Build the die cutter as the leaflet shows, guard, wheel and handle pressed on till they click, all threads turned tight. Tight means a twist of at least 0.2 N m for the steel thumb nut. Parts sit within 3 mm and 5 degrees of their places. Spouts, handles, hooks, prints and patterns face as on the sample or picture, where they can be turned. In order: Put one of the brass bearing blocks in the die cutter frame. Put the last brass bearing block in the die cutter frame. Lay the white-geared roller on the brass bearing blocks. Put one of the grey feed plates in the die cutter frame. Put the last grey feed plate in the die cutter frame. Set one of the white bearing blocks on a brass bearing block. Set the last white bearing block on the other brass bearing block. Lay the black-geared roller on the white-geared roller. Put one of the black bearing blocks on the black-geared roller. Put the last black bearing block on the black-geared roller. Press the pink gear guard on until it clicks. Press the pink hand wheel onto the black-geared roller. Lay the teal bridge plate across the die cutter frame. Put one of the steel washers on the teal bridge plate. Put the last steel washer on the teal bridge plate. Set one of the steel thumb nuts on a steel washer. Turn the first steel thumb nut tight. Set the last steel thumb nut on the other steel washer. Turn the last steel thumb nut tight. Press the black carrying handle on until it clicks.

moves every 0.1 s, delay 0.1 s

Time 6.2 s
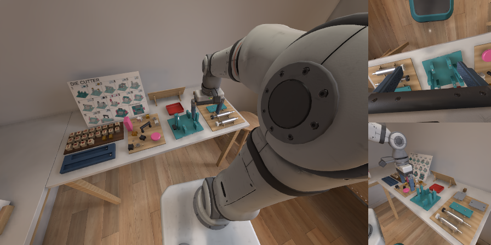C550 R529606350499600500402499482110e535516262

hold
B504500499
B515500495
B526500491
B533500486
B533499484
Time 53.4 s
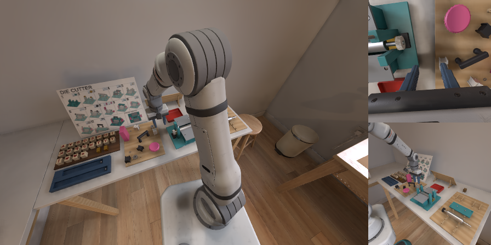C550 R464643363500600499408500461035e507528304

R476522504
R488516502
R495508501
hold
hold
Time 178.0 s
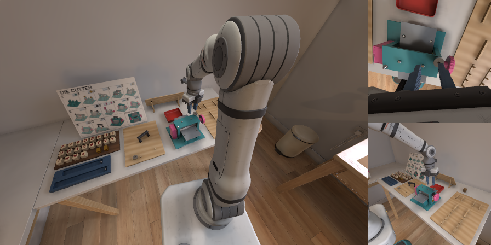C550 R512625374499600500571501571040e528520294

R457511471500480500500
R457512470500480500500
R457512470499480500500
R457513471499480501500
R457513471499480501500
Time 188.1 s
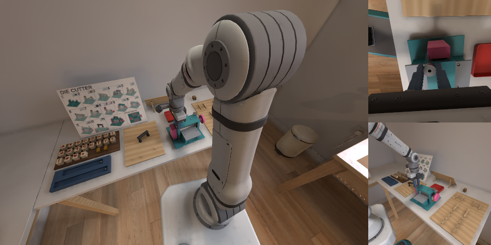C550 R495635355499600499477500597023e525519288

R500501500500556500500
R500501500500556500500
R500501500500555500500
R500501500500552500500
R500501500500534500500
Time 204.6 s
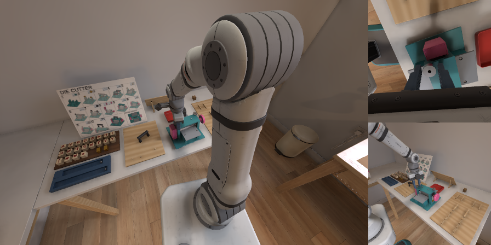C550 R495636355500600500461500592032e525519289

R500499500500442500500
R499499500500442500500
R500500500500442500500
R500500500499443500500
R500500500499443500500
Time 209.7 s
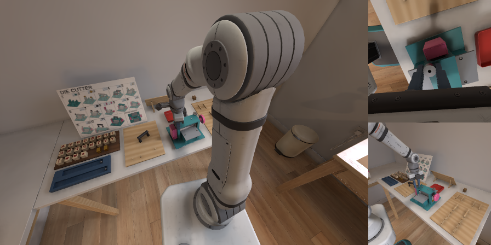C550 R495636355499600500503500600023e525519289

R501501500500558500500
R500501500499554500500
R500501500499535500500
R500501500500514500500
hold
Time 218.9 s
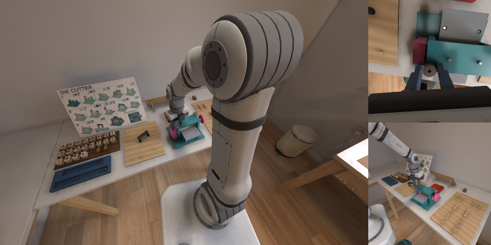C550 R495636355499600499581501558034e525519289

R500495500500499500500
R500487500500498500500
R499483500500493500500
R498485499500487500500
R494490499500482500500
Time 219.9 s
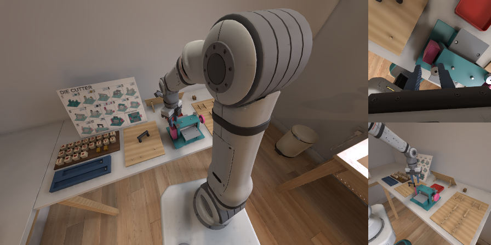C550 R487628355499600500547501588030e524519287

R473507500500481500500
R474507499500481500500
R476507499500481500500
R477507499500481501500
R477507500499481501500
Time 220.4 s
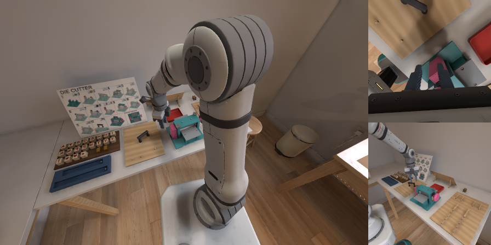C550 R473632355500600500514500599030e517521292

R476507500500481500500
R476508500500480500500
R476507499500480501500
R477507499500481501500
R476507500500481500500
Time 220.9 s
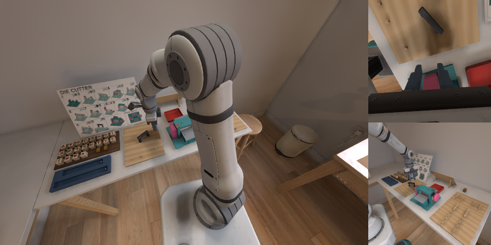C550 R460636354499600499475500597030e510524296

R475509500500481500500
R472509500500482500500
R471510499500482500500
R473510499500481500500
R478510500500481501500
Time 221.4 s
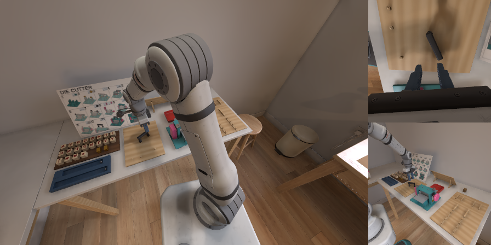C550 R447641354500600499447501585030e501529301

R484509500500481501500
R489509499500483501500
R494510499500486500500
R498508500500490500500
hold
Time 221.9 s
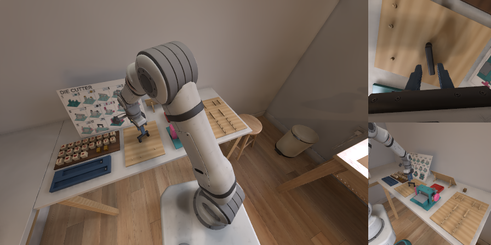C550 R442646354500600499426500567030e496532303

hold
hold
R500511500
R500521500
R500524499
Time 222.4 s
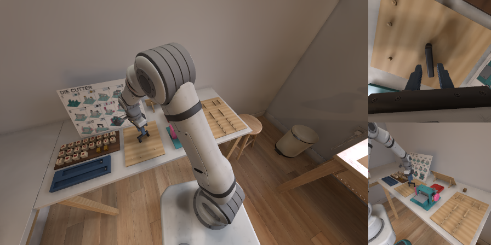C550 R441650354500600499425500566030e494533305

R500519499
R500511499
hold
hold
R500499500500500500470
hold
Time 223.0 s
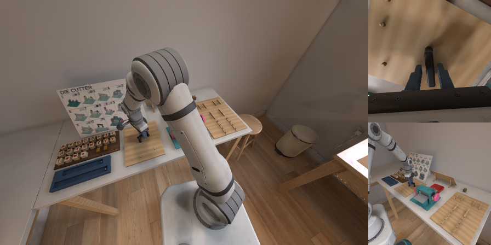C550 R441656354500600499425500566030e492535307

hold
hold
hold
hold
R500498500
R500487500500501500500
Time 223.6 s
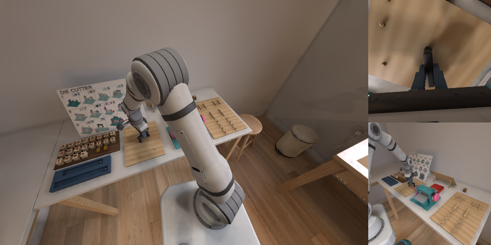C550 R441656354500600499425500566015e492535307

R501474500500503500500
R504461501500505500500
R509453502500507500500
R521454504500508500500
R534461506500508500500
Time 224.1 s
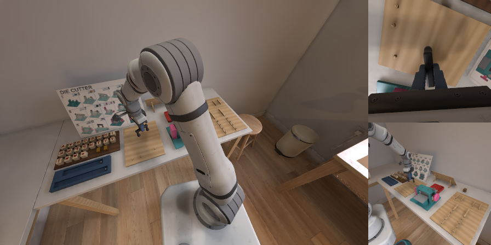C550 R448634355499600500433500574015e502528300

R545473509500508500500
R551482510500507499500
R553486510500507499500
R553488510500507499500
R554488510500507500500
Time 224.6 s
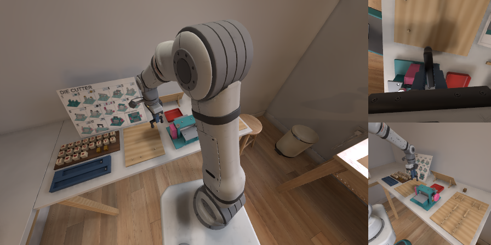C550 R471626360499600500442500582015e517521293

R554489511500507500500
R554488511500506499500
R553490511500506499500
R552495510500507499500
R547501509500507499500
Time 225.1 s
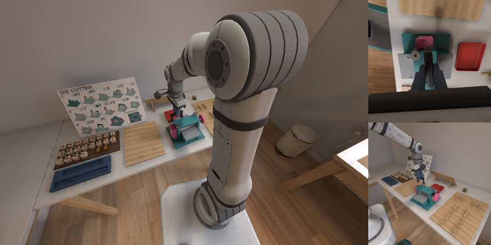C550 R499621365498600500453500588015e527519288

R531510506500506499500
R515516503500504499500
R505513501
R501505500500501500500
hold
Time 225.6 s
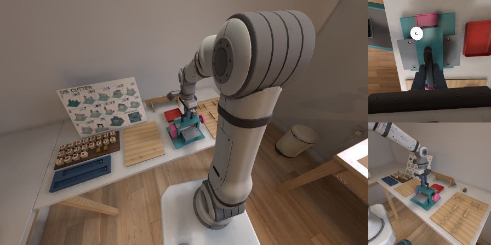C550 R508626367499600499459500591015e529519290

hold
R499502501
R499505501501500500500
R499508501
R500510500
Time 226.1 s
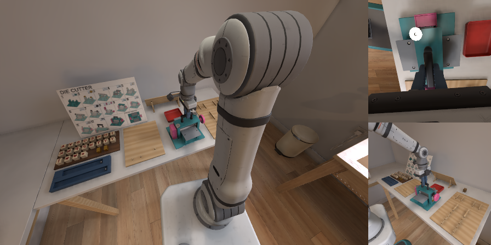C550 R508627367499600501459499591015e528519291

R500515500
R500515499
R500514499
hold
hold
R500507499
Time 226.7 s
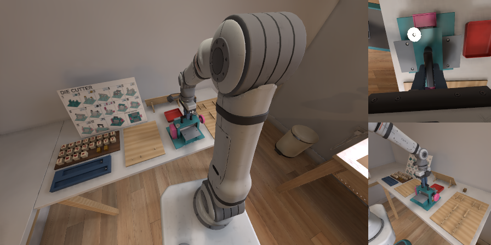C550 R507629368499600501459499591015e528520293

R500500499
R500499499
R500498499
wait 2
R500498499500500500510
R500498499500500500509
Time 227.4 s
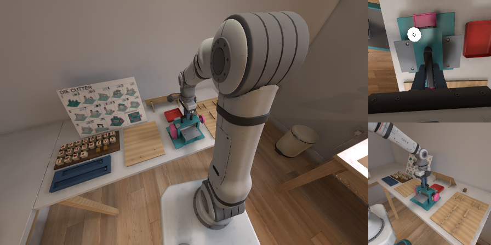C550 R508629367499600501459499591015e528520291

hold
hold
hold
hold
R500495500
R501485500
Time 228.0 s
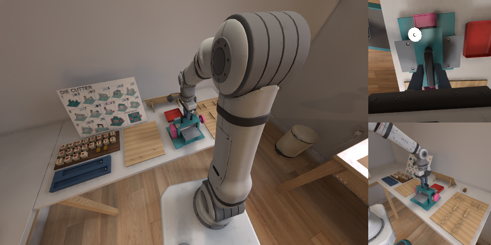C550 R508628367499600501459499591024e528520291

R501475500
R500467500
R500467500
R500472500
R500483500
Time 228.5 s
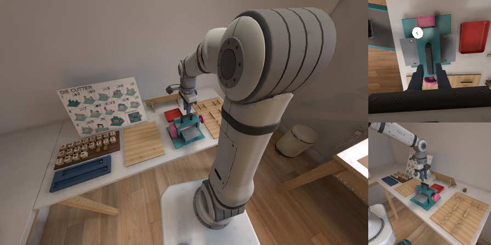C550 R508614367499600501459499591024e530518284

R500492501
hold
R500500500
hold
hold
hold
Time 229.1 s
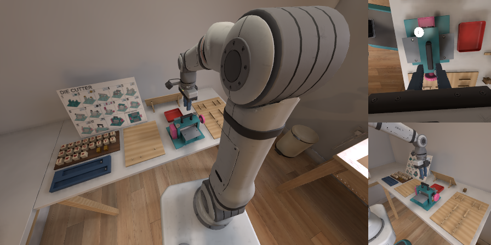C550 R508611367499600501459499591024e530518283

R500501500
hold
hold
hold
hold
hold
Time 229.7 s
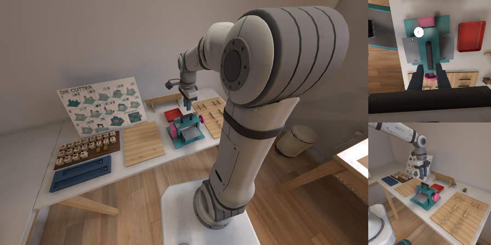C550 R508611367499600501459499591024e530518284

hold
hold
hold
hold
hold
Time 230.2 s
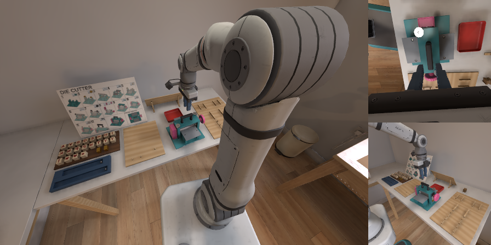C550 R508611367499600501459499591024e530518283

done
